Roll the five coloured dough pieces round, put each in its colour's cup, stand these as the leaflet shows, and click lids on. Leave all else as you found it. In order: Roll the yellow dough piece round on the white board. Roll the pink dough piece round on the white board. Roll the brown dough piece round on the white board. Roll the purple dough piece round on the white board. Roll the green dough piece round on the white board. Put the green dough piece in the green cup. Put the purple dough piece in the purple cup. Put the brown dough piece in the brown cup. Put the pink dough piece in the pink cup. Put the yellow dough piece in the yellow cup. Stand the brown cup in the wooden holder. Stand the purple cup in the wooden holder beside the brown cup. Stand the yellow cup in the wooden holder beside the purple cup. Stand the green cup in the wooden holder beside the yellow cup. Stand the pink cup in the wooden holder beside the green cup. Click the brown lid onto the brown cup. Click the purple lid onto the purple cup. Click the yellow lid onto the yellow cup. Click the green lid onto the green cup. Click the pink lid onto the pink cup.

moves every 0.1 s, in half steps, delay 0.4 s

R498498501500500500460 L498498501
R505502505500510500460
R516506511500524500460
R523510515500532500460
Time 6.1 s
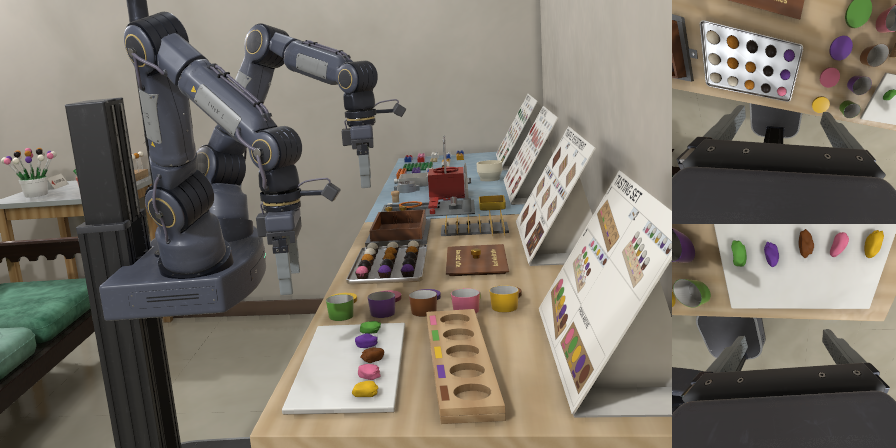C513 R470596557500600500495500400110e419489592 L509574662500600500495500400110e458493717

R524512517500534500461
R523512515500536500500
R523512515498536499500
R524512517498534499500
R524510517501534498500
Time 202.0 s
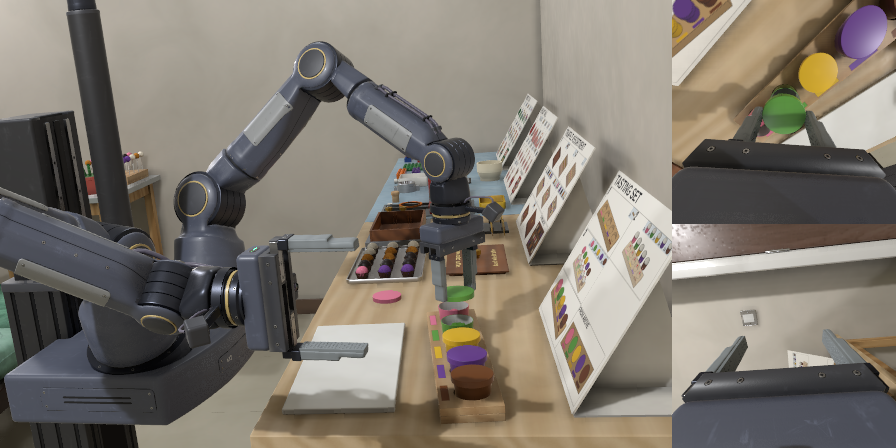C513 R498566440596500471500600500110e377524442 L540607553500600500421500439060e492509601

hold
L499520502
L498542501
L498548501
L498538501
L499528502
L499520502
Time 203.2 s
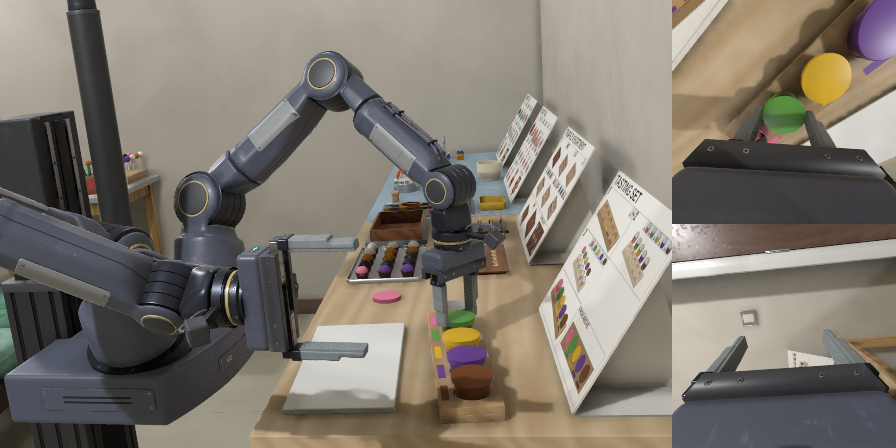C513 R498566440596500471500600500110e377524442 L540619553500600500421500439061e496514599

hold
L497510503
L497502503
L497500503
hold
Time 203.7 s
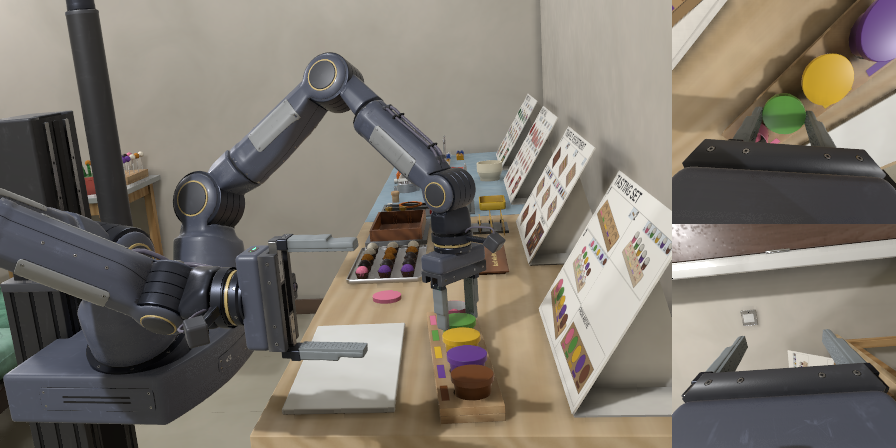C513 R498566440596500471500600500110e378524442 L540620553501600500421500439060e496515598

hold
L497502503502500501516
hold
hold
hold
hold
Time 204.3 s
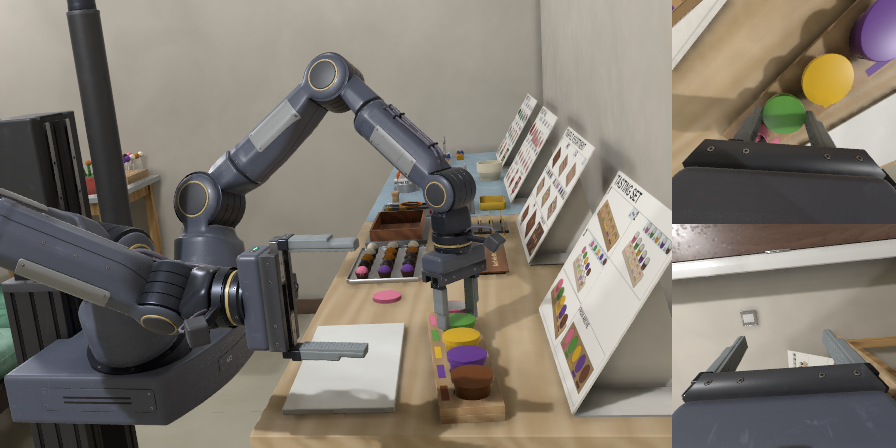C513 R498566440596500471500600500110e377524442 L540620553500600500421500439060e496514598

hold
L496484505
L494462513
L486458538
L474472572
L466488596
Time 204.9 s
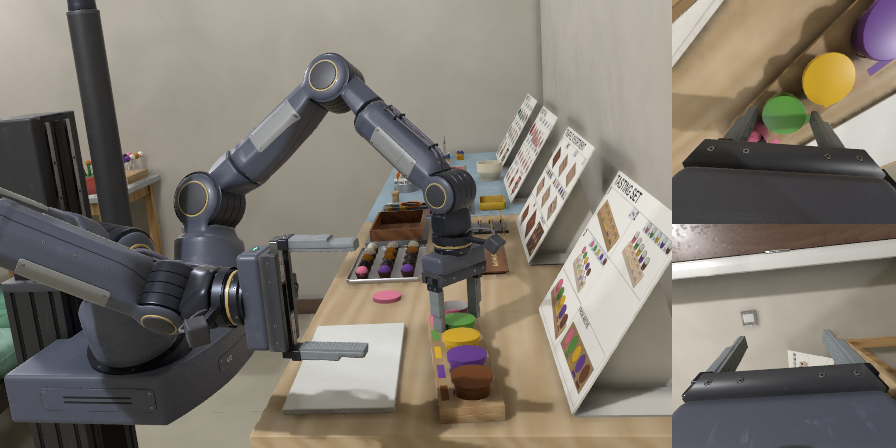C513 R498566440596500471500600500110e377524442 L540620553500600501421500439076e496514599

L464496602
L463498604
L462500604
L462500604
L461498605
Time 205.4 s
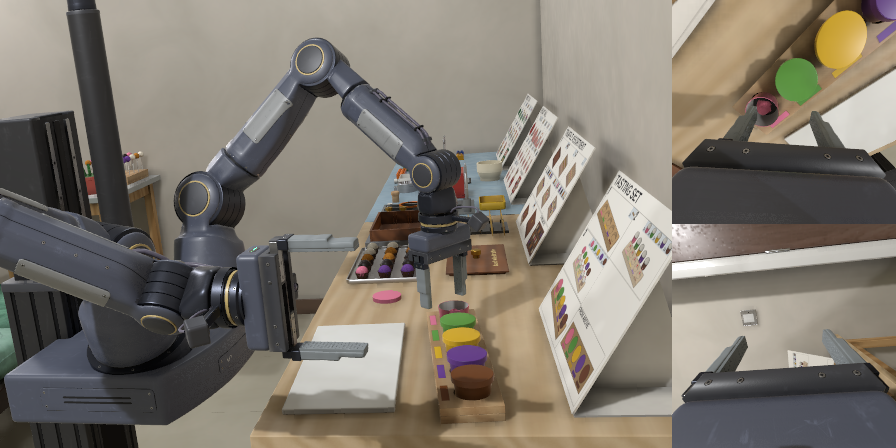C513 R498566440596500471500600500110e377524442 L533613572500600500421500439076e487505612

L462498604
L462500604
L465504600
L466510594500500500500
L470520579
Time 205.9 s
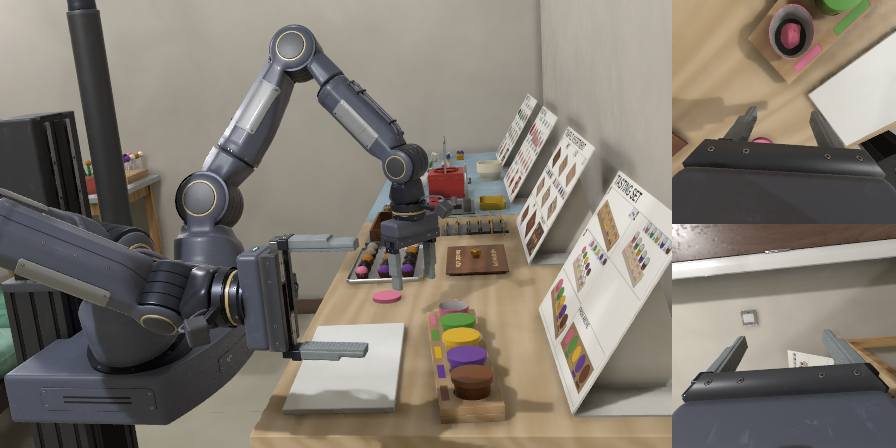C513 R498566440596500471500600500110e377524442 L524613597500600500421500439076e475498628

L476530560
L485536539
L492536523
L497526510
L497512503
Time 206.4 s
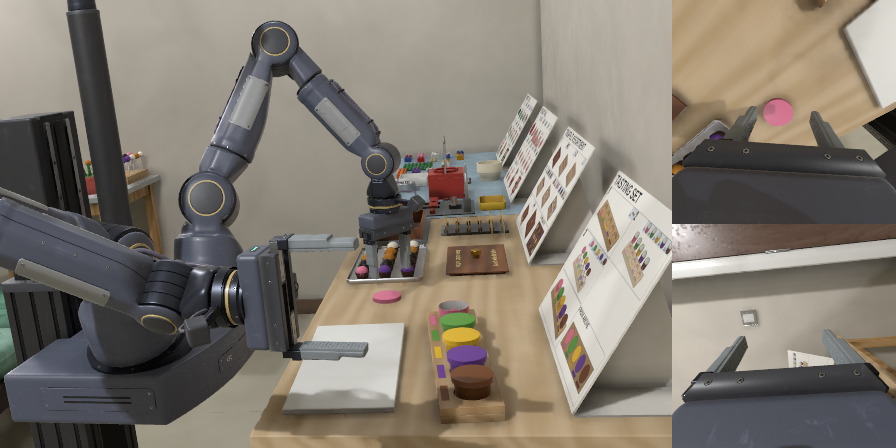C513 R498566440596500471500600500110e377524442 L515617623500600500421500439076e468497636

hold
hold
hold
hold
L499512502
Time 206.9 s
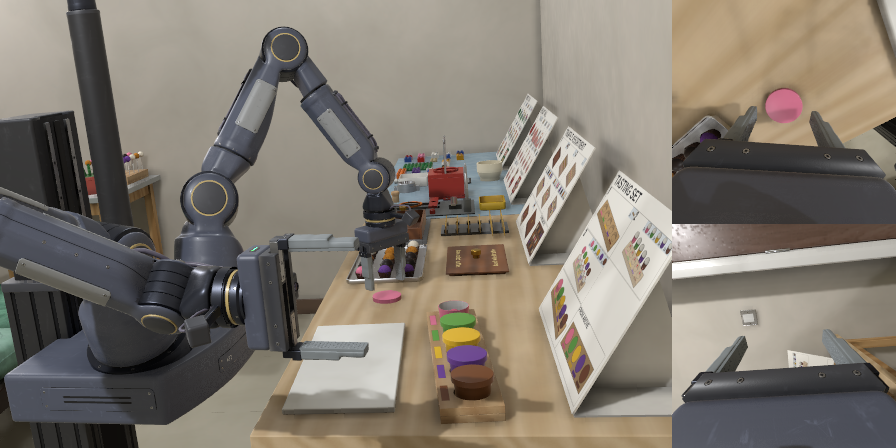C513 R499566440596500471500600500110e378524442 L514623625500600500421500439076e471499637

L501526502
L502530501
L500524500
L498518501
L498514501
hold
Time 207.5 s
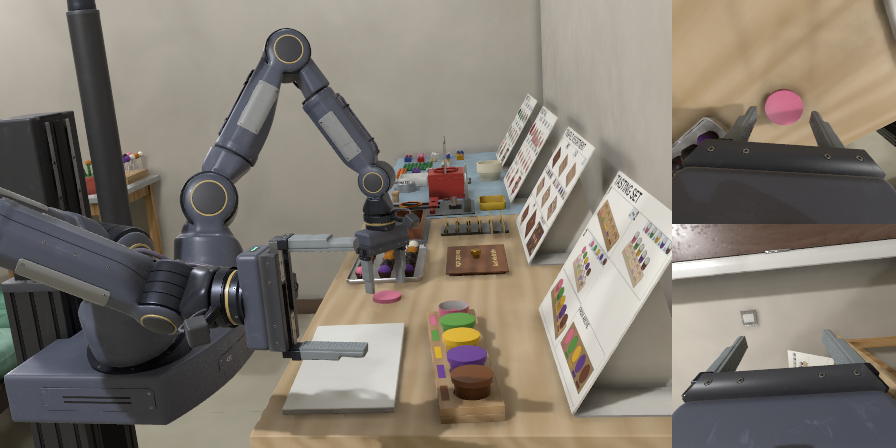C513 R498566440596500471500600500110e377524442 L514626626500600500421500439076e475502637

hold
hold
L498498501500500500475
hold
hold
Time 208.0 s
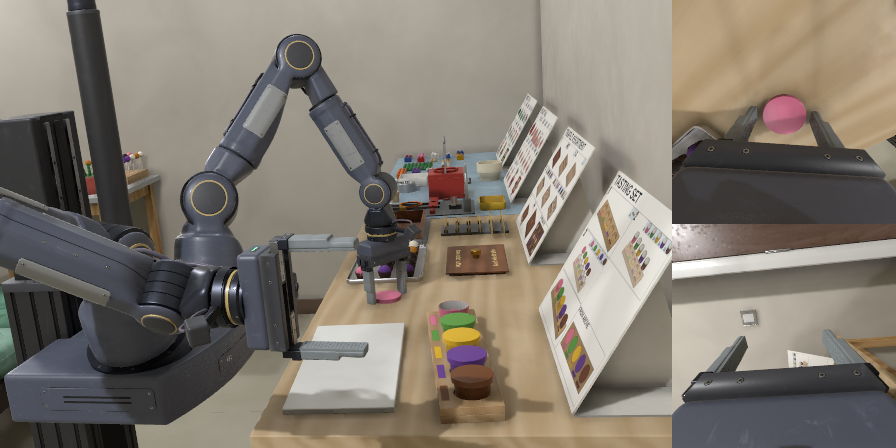C513 R499566440596500471500600500110e377524442 L514630626500600500421500439076e478503637

hold
hold
hold
L500496500
L500476500
L501450498
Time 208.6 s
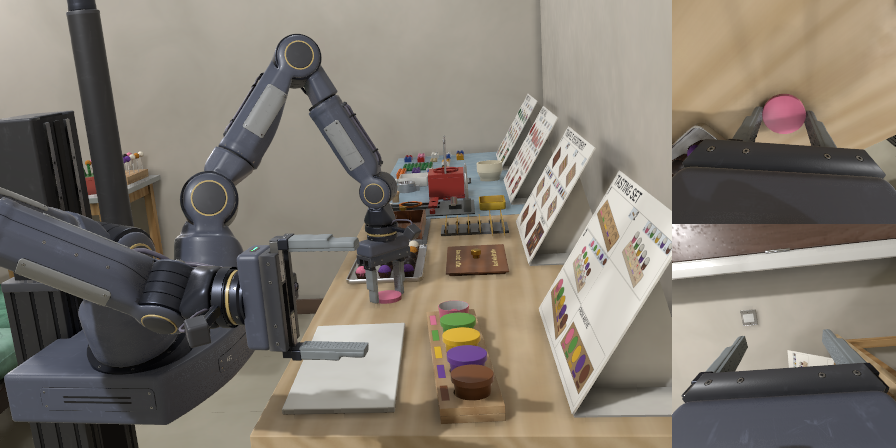C513 R498566440596500471500600500110e377524442 L514630626500600500421500439061e478503637

L504430486
L512422472
L524430451
L532446434
L540462422
L542476414
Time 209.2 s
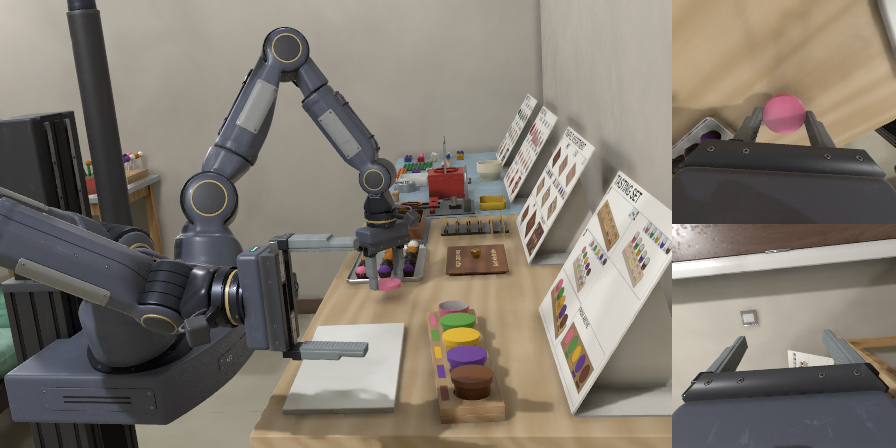C513 R498566440596500471500600500110e377524442 L515619623500600500421500439060e468497636

L542488414
L542494414e548522467
L542498414
L540498420
L536498429
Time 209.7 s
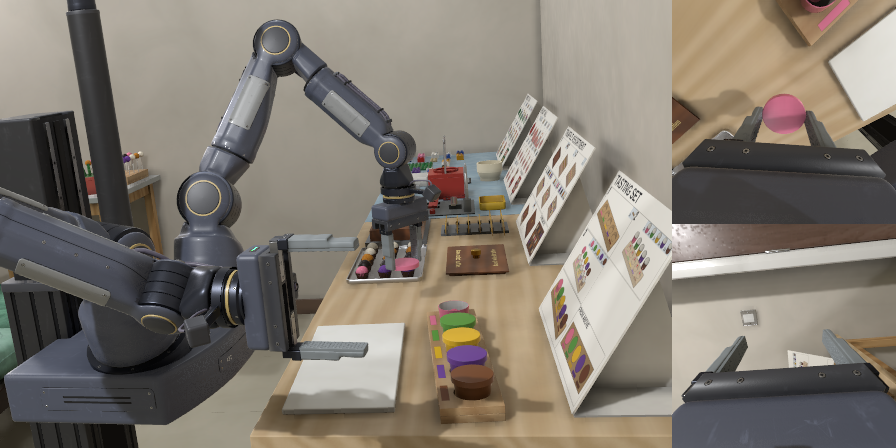C513 R498566440596500471500600500110e378524442 L525607604500600501421500439060e474497628

L531500438
L527500447
L522498456
L516498465
L511500476
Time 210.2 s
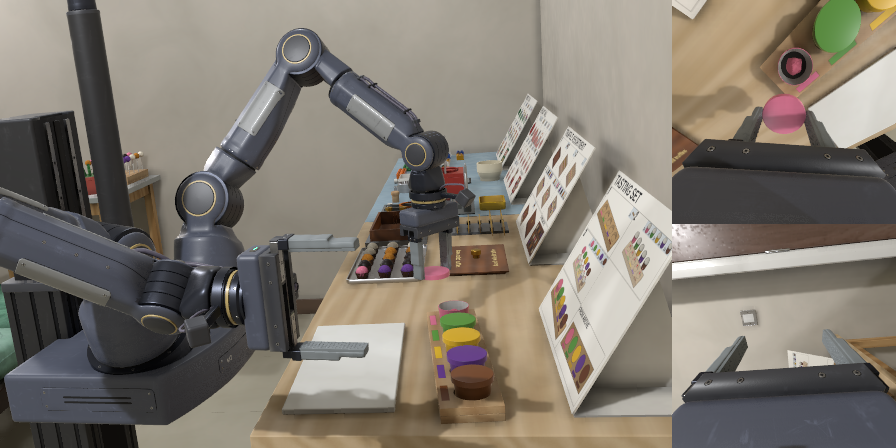C513 R498566440596500471500600500110e377524442 L536607582500600501421500439060e485503618

L505500489
hold
hold
hold
hold
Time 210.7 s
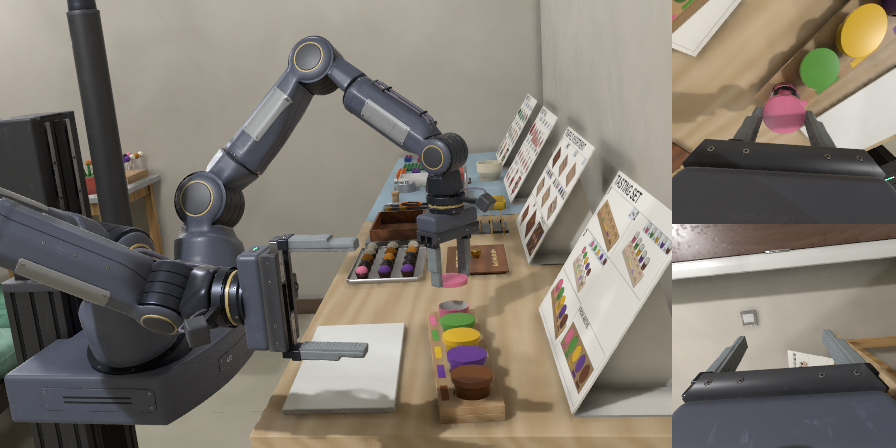C513 R498566440596500471500600500110e377524442 L542607572500600500421500439060e489507612

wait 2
L498520499
L498542499
L498548501
L499540502
L499528502
L499520502
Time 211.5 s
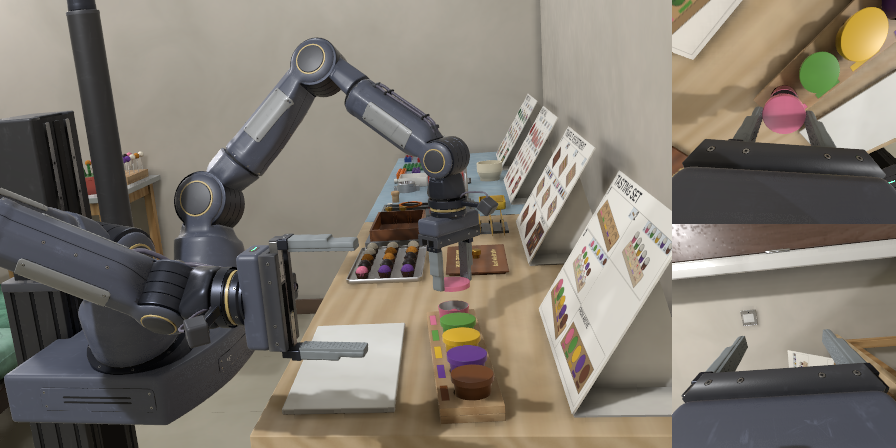C513 R498566440596500471500600500110e377524442 L542612571500600500421500439060e491508612

L498514501
L499514502
L498516501
L498518501
L497518503
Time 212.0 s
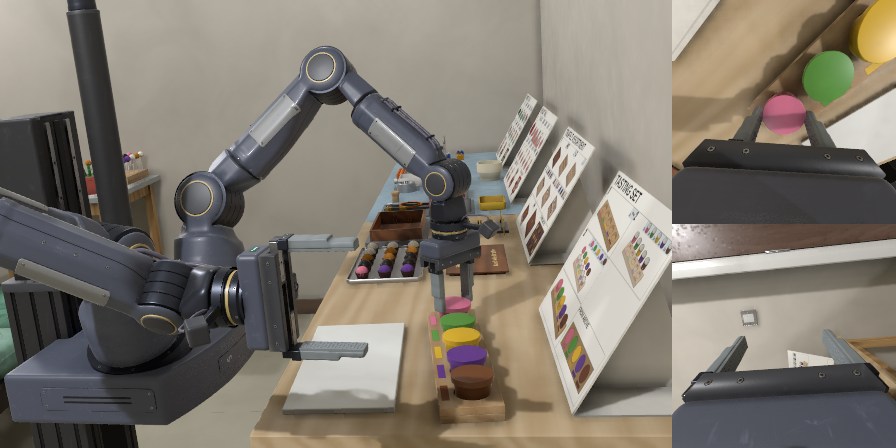C513 R498566440596500471500600500110e377524442 L542619571500600500421500439061e494511610

hold
L497510503
L497502503
hold
hold
hold
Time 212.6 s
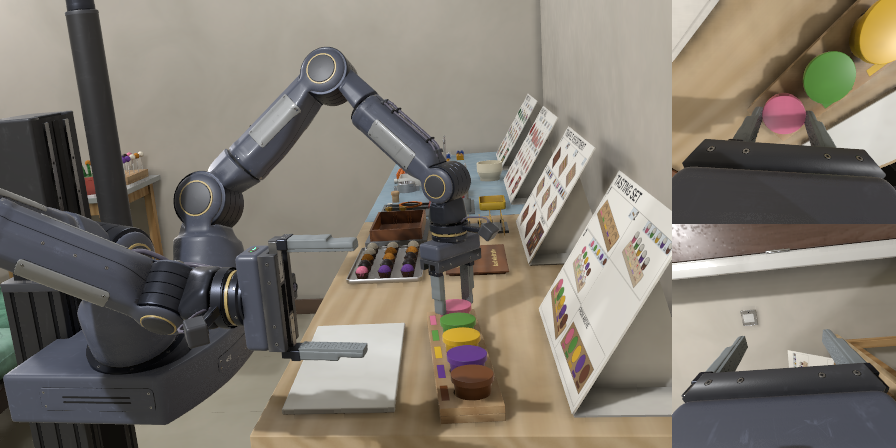C513 R498566440596500471500600500110e377524442 L542620571501600500421500439060e494512610

L498498501500500500500
hold
hold
hold
L499500502500500500516
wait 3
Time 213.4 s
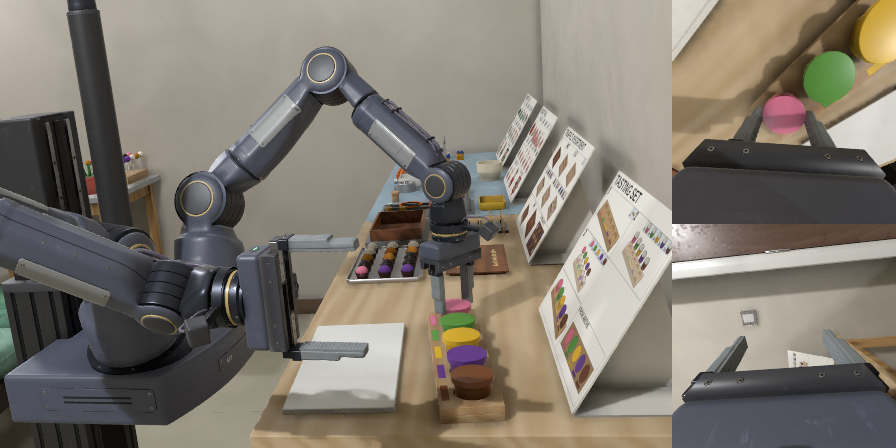C513 R498566440596500471500600500110e377524442 L542619571500600500421500439060e494512610

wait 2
L498496501
L498478501500496500500
L498456501500490500500
L498438501500480500500
L498428501500470500500
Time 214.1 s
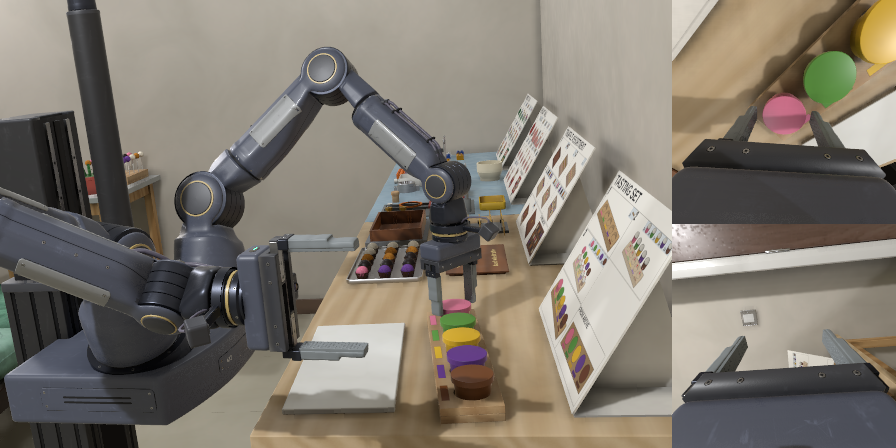C513 R498566440596500471500600500110e377524442 L542619571500600500421500439076e494512610

L497424503498464499500
L495426503500464500500
L493426504500464500500
L489428501500466500500
L482430504500466500500
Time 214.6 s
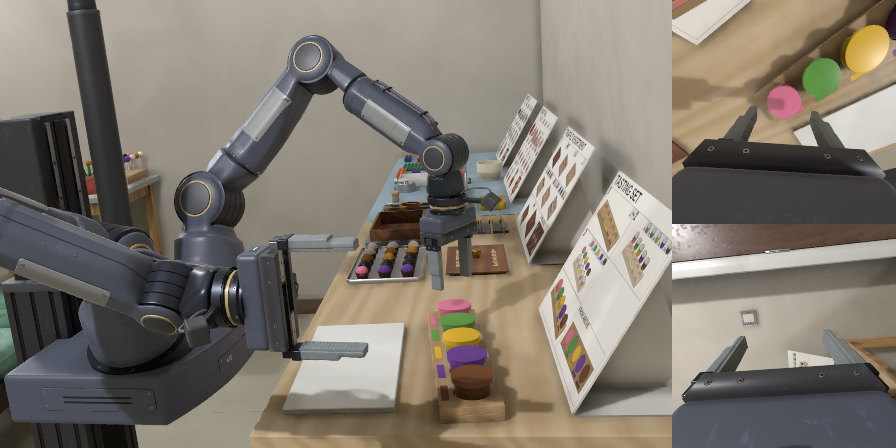C513 R498566440596500471500600500110e377524442 L541603571500600500436500423076e487504611

L472436505499464502500
L459458507499466502500
L450484509500472500500
L462496508500482500500
hold
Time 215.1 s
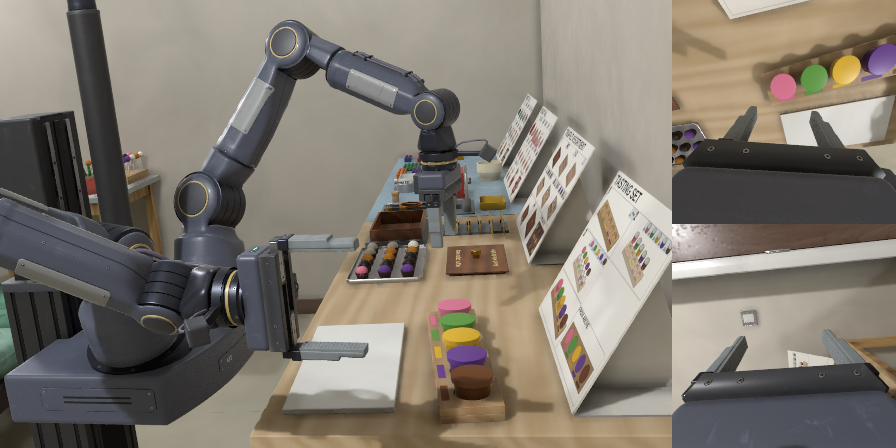C513 R498566440596500471500600500110e377524442 L537584572500600500465500406076e477496613

hold
hold
L498500501
hold
hold
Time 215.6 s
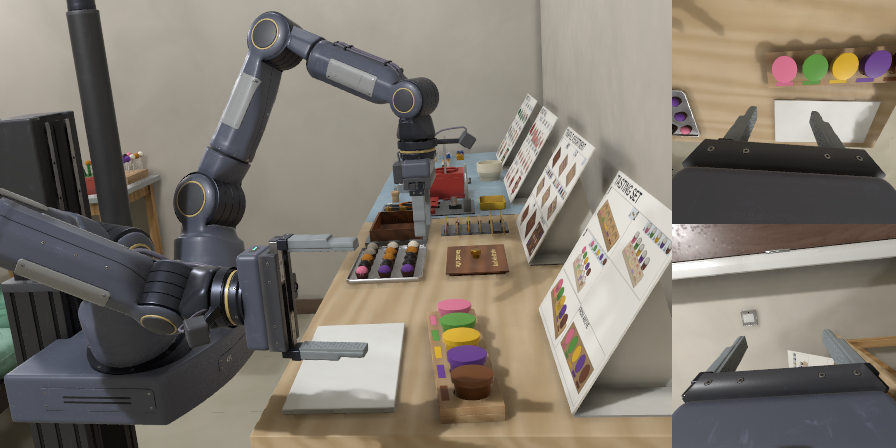C513 R499566440596500471500600500110e377524442 L530582573500600500479500402076e471493615

hold
hold
hold
hold
hold
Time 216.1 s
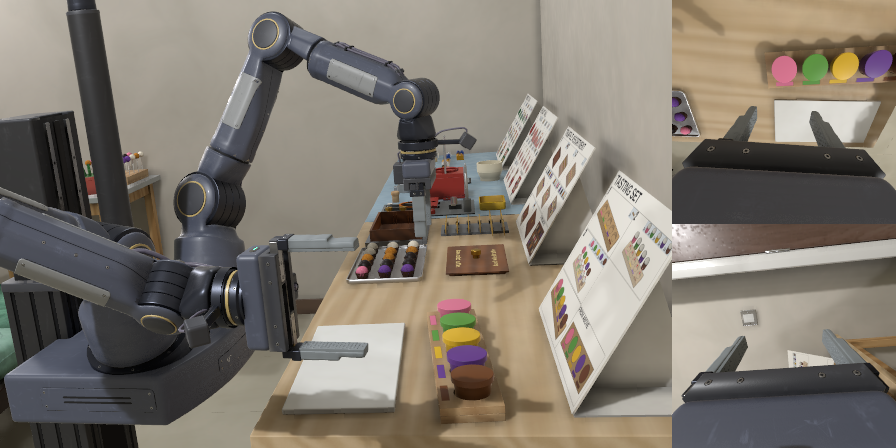C513 R498566440596500471500600500110e377524442 L530582573500600500478500402076e471493615

hold
hold
hold
hold
hold
